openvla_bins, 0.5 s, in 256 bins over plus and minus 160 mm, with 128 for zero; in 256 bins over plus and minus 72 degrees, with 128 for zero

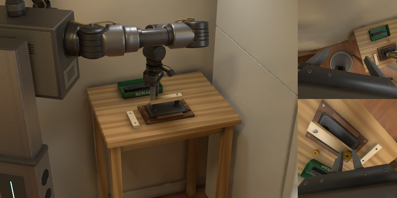R 24 -16 2068, 1 86 50, -37 47 -80, 27. L -404 -272 1972, 9 64 76, 98 10 -19, 110. Base. Camera 1930, -1 -86 -51

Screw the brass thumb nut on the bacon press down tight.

128 129 129 128 118 122 37 128 128 128 128 128 128 255 128 128 128
